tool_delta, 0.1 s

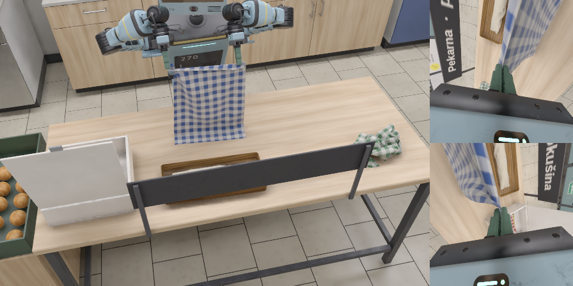R -230 967 1400, 12 84 -53, 16 -54 -83, 2. L 69 997 1459, 10 84 -53, -16 54 83, 2. Base. Camera 1386, -2 71 70, 100 3 0

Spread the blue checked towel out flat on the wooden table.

R500530488492499501498 L500471487508499500498 B500500500
